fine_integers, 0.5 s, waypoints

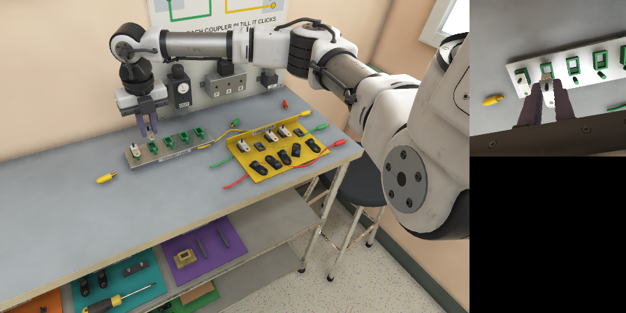R 754 272 82, 0 0 -100, 20 -98 0, 17. Base. Camera 134 255 561, 68 -24 -69, -30 -95 3
75406,27167,8231,-31213,-3108,-17,1659,0,0,0

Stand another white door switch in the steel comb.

75387,27095,5780,-31277,-3105,70,0,-7,-22,0
